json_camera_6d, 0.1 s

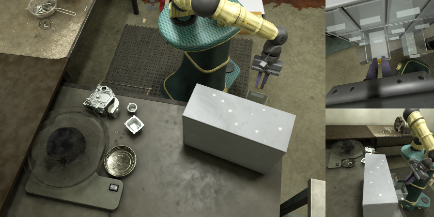R 410 -99 1241, -10 79 61, -93 -29 22, 12. Camera 1321, -7 -47 -88
{"arm": {"position": [0.410, -0.099, 1.241], "rotation": [-0.344, 0.550, -0.761, -0.934, -0.285, 0.216], "gripper": 0.012}}

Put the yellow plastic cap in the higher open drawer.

{"arm": {"position": [0.404, -0.064, 1.242], "rotation": [-0.381, 0.553, -0.741, -0.919, -0.316, 0.237], "gripper": 0.009}}
